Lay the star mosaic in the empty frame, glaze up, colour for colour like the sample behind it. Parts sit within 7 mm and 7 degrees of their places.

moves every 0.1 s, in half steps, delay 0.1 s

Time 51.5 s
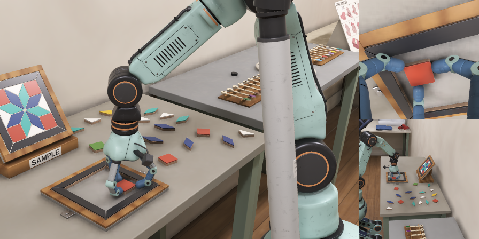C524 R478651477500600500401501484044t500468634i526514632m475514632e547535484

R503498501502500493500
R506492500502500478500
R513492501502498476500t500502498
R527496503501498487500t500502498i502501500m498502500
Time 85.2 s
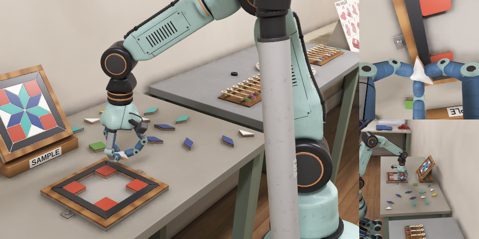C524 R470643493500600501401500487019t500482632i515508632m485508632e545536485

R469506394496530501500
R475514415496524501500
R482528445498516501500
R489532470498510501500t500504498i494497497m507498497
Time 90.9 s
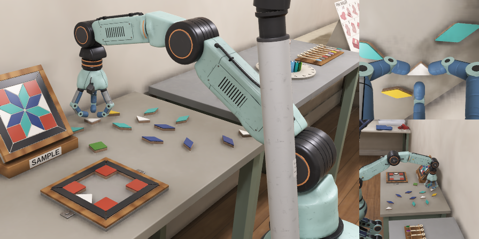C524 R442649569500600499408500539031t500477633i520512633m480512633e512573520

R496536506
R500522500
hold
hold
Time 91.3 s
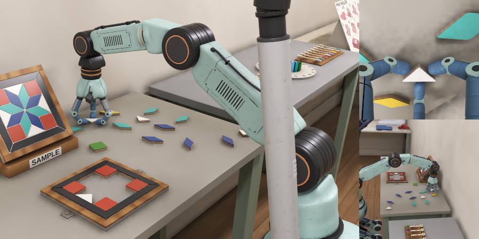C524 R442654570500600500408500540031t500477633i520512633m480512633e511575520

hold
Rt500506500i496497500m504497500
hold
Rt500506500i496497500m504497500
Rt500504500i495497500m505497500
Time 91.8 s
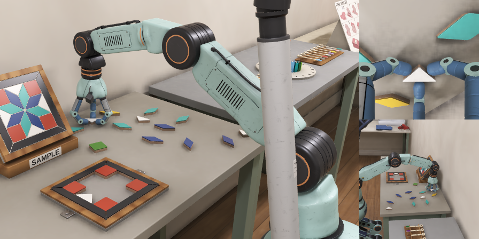C524 R442654570500600500408500539022t500482633i517509633m483510633e511575520

Rt500501500i495498500m505497500
Rt500500499i498499499m502499499
Rt500502497i496498496m504498496
Rt500504496i494497494m507496494
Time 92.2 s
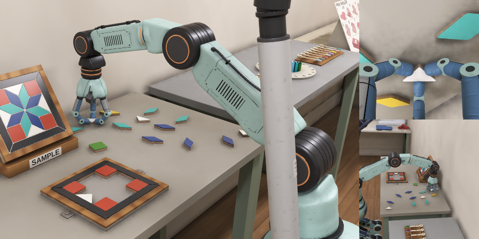C524 R442654570500600500408500539020t500482633i515508633m484509633e511575520

Ri494497495
Ri494497497
R500498500m506497497
R500492500
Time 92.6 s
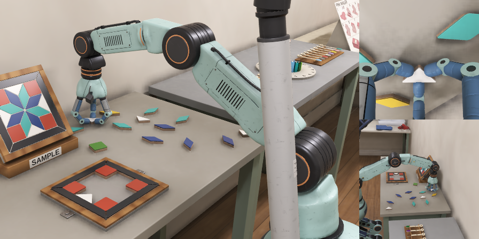C524 R442654570500600500408500539019t500483632i515508632m485508632e511575520

R501482497
R508470486500496500500
R514462469500492500500
R526460443500484500500
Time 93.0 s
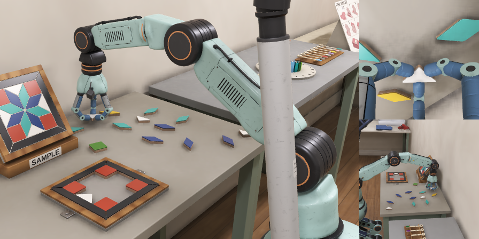C524 R443648567500600500407499537019t500483632i515508632m485509632e514570517

R536466418500478500500
R542478399500474500500
R541494393499472498500
R539500387499470498500
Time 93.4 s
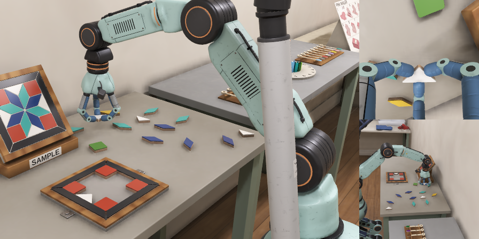C524 R453643544499600501401499516019t500483632i515508632m485509632e524552505

R535500387499470498500
R532500384499470498500
R526502381497470499500
R522500381497470499500
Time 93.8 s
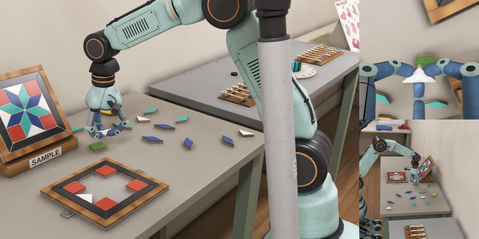C524 R459643518499600501400499493019t500483632i515508632m485509632e533543494

R516500383497470499500
R513500380499470498500
R509502381500472500500
R505504387498472501500
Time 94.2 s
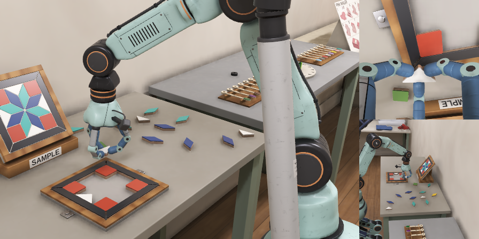C524 R462643496500600501404500473019t500483632i515508632m485509632e539538487

R501508399497474499500
R497522429497482499500
R497532456497490499500
R499530481t500503499i494497496m505496497
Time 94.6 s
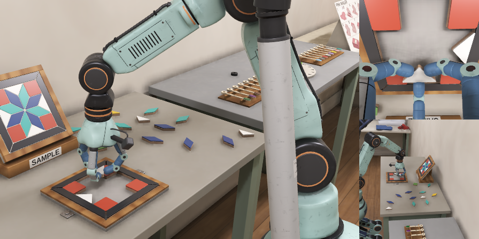C524 R462648479500600501408500460019t500483632i515508632m485509632e537539484

R500522494
R500514500
R498510501
hold
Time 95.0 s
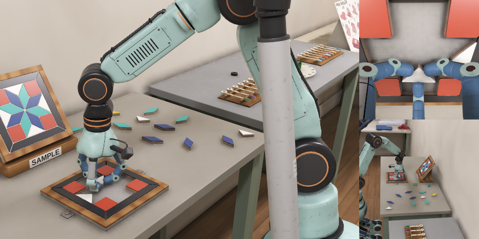C524 R462651478500600500409500460019t500482632i515508632m484508632e535540483

hold
hold
Rt500502499i497498498m503499499
Rt500500499i499500500m501500500
Rt500498500i502501500m498501500
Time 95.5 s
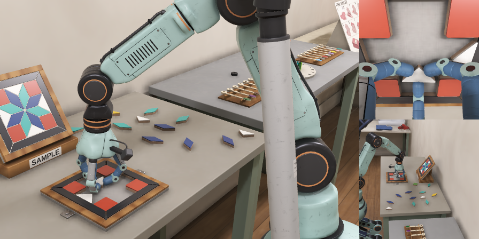C524 R462651478500600500408500460019t500482632i515508632m484508633e535540483

Rt500497500
hold
Ri501501500
R499496503507498506500i501501500m500501500
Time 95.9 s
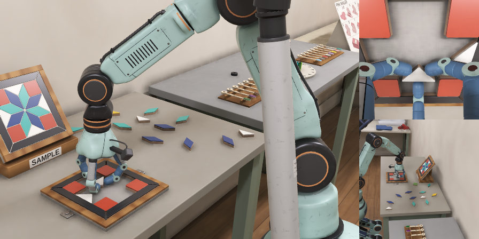C524 R462651478500600500408500460024t500479633i517509632m482509632e535540483

R495492504515498518500
R488490509514498520500i501501500
R477494517
R469498524
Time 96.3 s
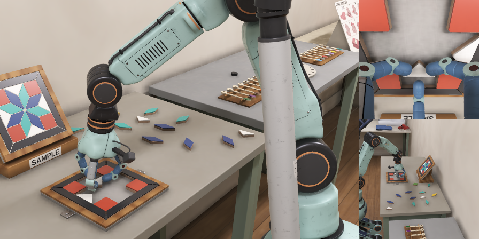C524 R459650481489599508409493458025t500479632i518510632m482510632e538538483

R470500522m500501500
R478500517
R488500509
R495500504503500501500
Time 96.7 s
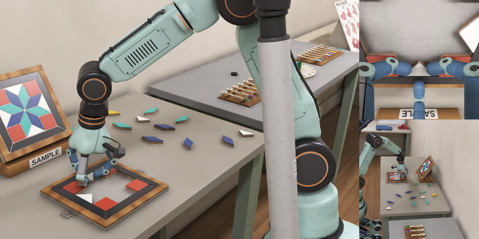C524 R454650484490599507409494458025t500479633i518510632m483510632e534540484

hold
R500498500
R502492499i499501500
R503492497t500501500
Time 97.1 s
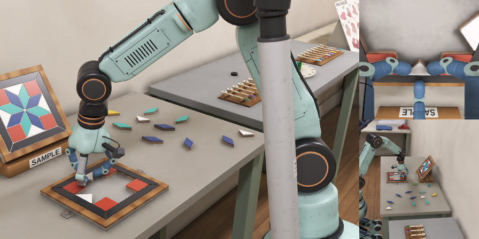C524 R454649484489599509409494458026t500479633i518510632m483510632e535540484

hold
hold
hold
R500492500497500499500t500497500i502501500m497501500
R501482504497500497500
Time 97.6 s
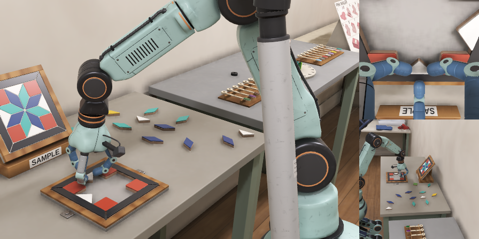C524 R454648484489599508409494458026t500479633i518511632m482511632e535540484

R504476516499498496500
R507478531499494496500
R516486560499488496500
R524496587500482496500
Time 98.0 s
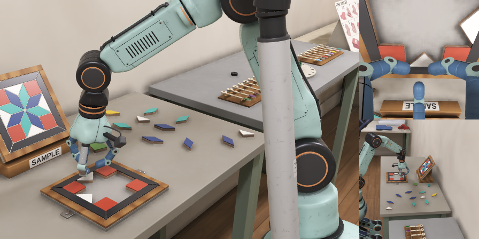C524 R456644491492599506411495454031t500477633i520512632m480511632e538539485

R528500605500478496500
R530500615500478496500
R531500619501478497500
R531500617501476497500
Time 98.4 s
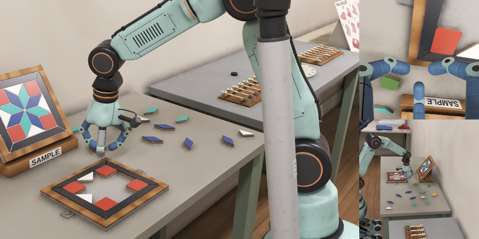C524 R463644516494600504420497440031t500477633i520512632m480511632e540539491

R531500617500476496500
R531500619500476496500
R531500617500476496500
R531500619500476496500
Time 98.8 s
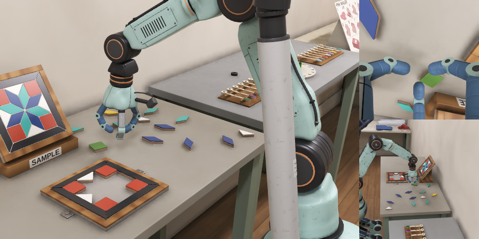C524 R468644538495600502430498428031t500477633i520512632m480511632e538542498

R531500617501476497500
R532500614501476497500
R530502608500478496500
R525510597500480496500
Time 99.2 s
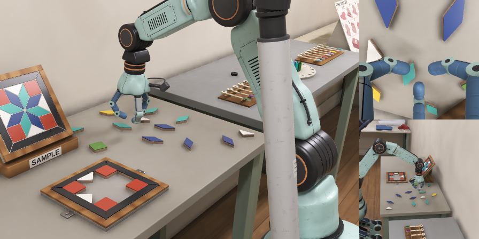C524 R476644566498600500446499416031t500477633i520512632m480511632e535548510

R518524570501486497500
R510538543501492497500
R503540520
R500536506
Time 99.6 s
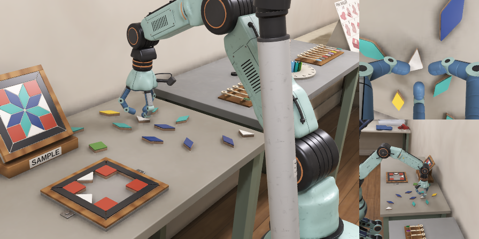C524 R479650577500600500452500412031t500477633i520512632m480511632e532554517

R502522499
hold
R499500498
hold
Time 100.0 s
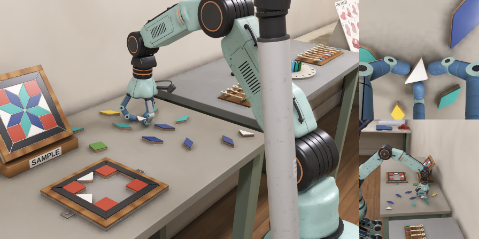C524 R479654577500600500452500412031t500477633i520512632m480511632e532554517

hold
hold
Rt500506500i496497500m504498500
hold
Rm504498500
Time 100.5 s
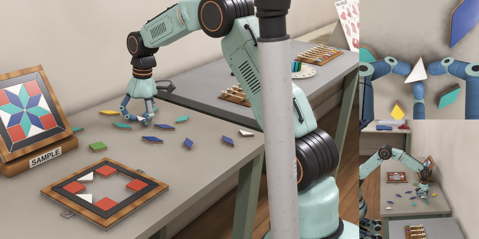C524 R479654577500600500452500412024t500481633i518510633m482510632e532554517

Rt500504500i496497500m504498500
Rt500499500i499500500m504498500
Rm501500500
Rt500501498i497498498m503498498
Rt500504497i494496496m505497496
Rt500503498i495497497m504498497
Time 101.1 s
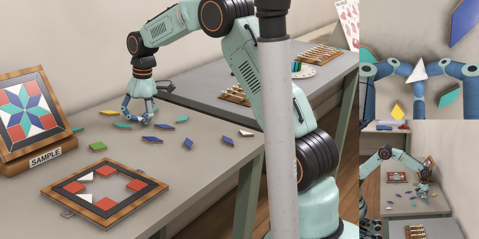C524 R479653577500600500452500412021t500482632i516509633m485509633e532554517

Rt500503499
R500496500
R500488500
R499476492
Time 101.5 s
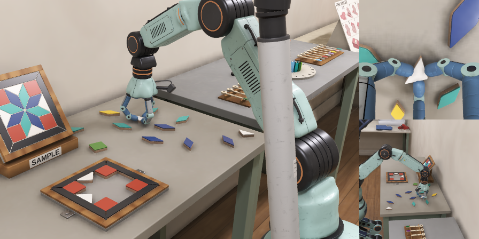C524 R479653577500600500452500412019t500482632i515509632m485509632e532554517

R499464479
R497462452500502500500
R494464421
R490474397500504500500
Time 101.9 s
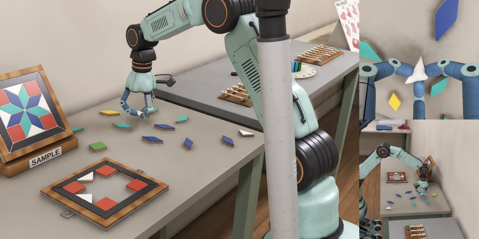C524 R478646569500600501451500413019t500482632i515509632m485509632e535547510

R487488385498504501500t500503498i495497497m504498497
R490498380497504499500t500504498m505497497
R491500378497506499500i494497497
R490500380i494497496m506497497
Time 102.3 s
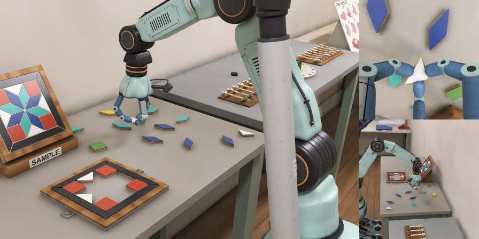C524 R476643541500600501448501415019t500483632i515509632m485509632e541540497

R489500378498504501500
R488502376498506501500i494496496
R488500376498506501500
R489500378497504499500
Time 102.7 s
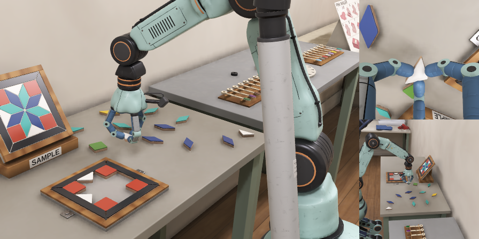C524 R474643514499600501445501417019t500483632i515509632m485509632e546536489

R489500378497504499500
R488502383498504501500
R489506391498504501500
R491514412497504499500
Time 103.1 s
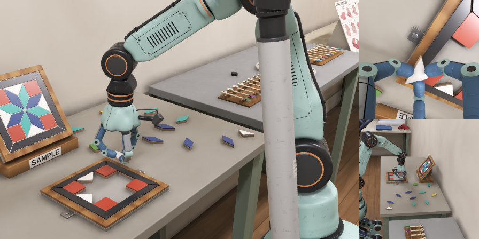C524 R472643491499600501443501418019t500483632i515509632m485509632e547535485

R493528441
R494532468
R498526488
R499518498
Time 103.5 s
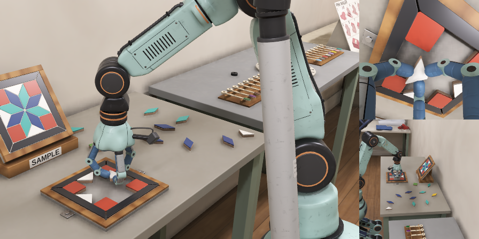C524 R471649480500600501442501419019t500483632i515509632m485509632e542536484

R500514500
R501508502
hold
R500500500
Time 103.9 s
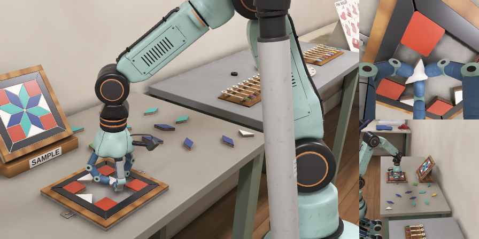C524 R471651480500600500442500419019t500483632i515509632m485509632e541537484

hold
hold
Rt500502499i497498498m503498498
Rt500501500i499500500m501500500
Rt500498500i502501500m498501500
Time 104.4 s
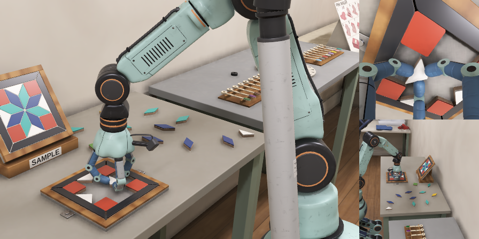C524 R471651480500600500442500419019t500482632i515509632m485509632e541537484

Rt500497500i502501500
hold
hold
R501498502507502495500
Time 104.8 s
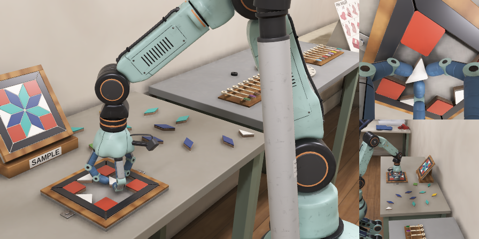C524 R471651480500600500442500419023t500480632i517510632m483510632e541537484

R504492505518502485500
R509490512520500484500m499501500
R515494524
R522500530i501500500
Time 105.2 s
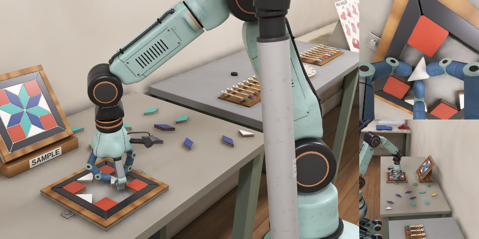C524 R473650483508599511442514420025t500479632i517510632m483510632e540538483

R521500527
R513500519
R509500512501500497500
hold
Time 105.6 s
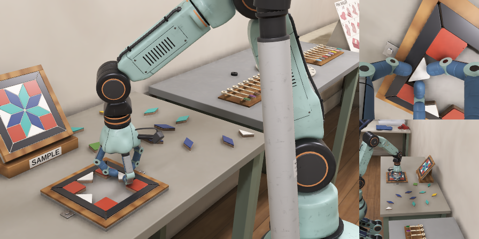C524 R476650488509599511442514420026t500479632i518510633m482511632e542537484

hold
R500498500m500499500
R499494498
R499492496
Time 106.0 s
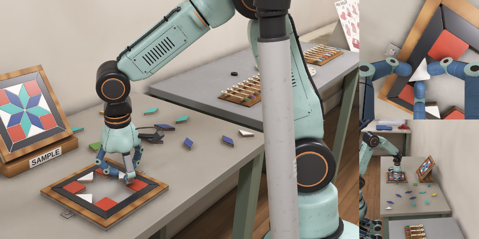C524 R476649488509599511442515420026t500479632i519511633m482511633e542537484

hold
hold
hold
R500492500499500503500t500497500i502501500m498501500
R503482501497500503500
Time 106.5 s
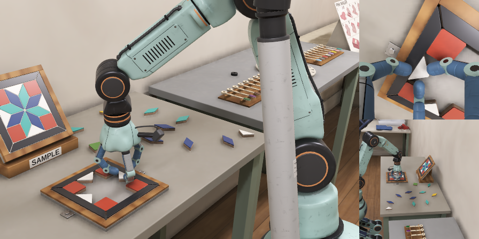C524 R476648487509599511442514420026t500479632i519510633m482510632e543536484

R512476510
R525476523498498501500m499501500
R547484540496498501500
R567494560497498503500
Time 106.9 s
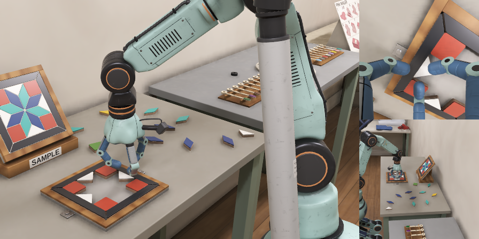C524 R482643492507599509442511419031t500476632i520511633m480512633e551534485

R582500572499498503500
R589500578498498501500
R592500581498498501500
R592500581498496501500
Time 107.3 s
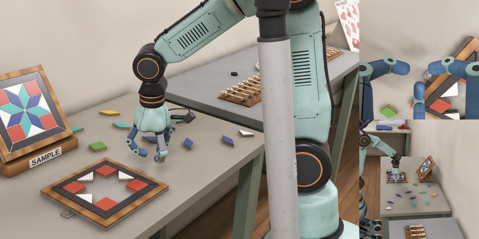C524 R498643507505600506443508418031t500476632i520511633m480512633e565531482

R591500579
R591500579500498500500
R592500581500496500500
R593500583500496500500
